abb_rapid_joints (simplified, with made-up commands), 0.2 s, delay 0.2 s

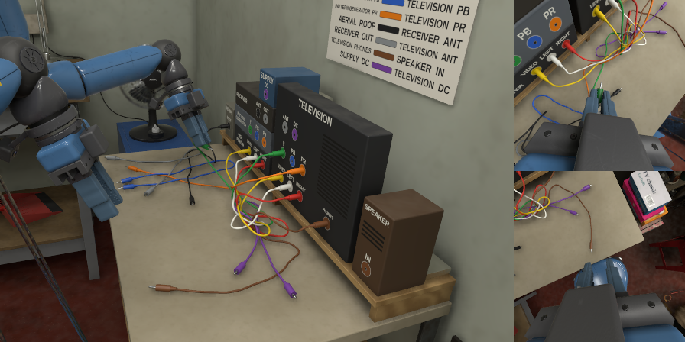R joints -50 -36 141 -22 -94 61, 257 -139 980, 41 -11 -91, -26 -96 0, 27. L joints 17 3 97 30 -91 -70, 504 226 919, 28 -44 -85, -84 -55 1, 10. Torso joints 785. Base. Camera 236 -730 1308, 36 83 -43, 92 -38 5
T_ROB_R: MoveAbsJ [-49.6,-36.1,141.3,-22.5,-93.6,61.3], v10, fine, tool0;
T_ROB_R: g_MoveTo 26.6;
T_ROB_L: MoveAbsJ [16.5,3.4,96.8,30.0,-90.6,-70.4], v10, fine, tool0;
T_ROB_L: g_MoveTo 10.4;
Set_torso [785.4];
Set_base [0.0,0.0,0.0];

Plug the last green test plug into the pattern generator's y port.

T_ROB_L: MoveAbsJ [17.3,0.6,103.5,22.3,-79.1,-42.0], v200, fine, tool0;
T_ROB_L: g_MoveTo 0.0;
Set_base [0.1,0.0,0.0];
